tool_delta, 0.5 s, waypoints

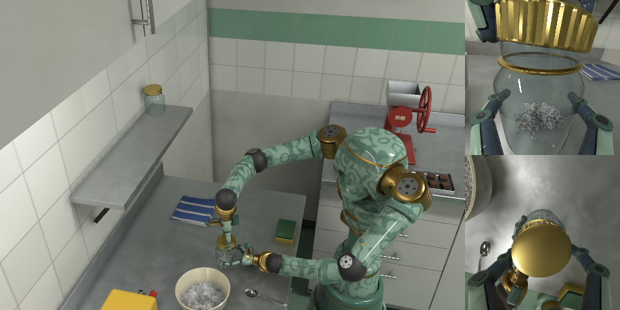R -27 1018 1048, 0 100 -1, -20 1 98, 55, tips 0 -33 94, 0 32 97. L -29 1078 1050, -93 9 35, 35 0 94, 64, tips 0 34 96, 0 -41 96. Camera 1118, 0 55 84, 100 1 0

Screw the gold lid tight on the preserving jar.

R500500504499500500485t500541485i500447466 L500500500500500500485t500462488i500561471
